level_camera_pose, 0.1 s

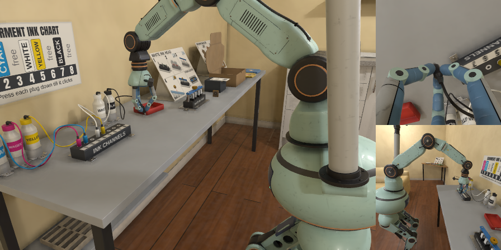R -185 317 1026, 0 100 -4, -100 0 -6, 9, tips 0 -15 145, 9 6 145, -10 6 146. Base. Camera 431, -1 36 93, 100 2 0
R454579506500600496400500494009t500500500i500500500m500500500 B500500500

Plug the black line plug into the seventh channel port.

R443578504489599496402489484015t500519489i473487480m529484478
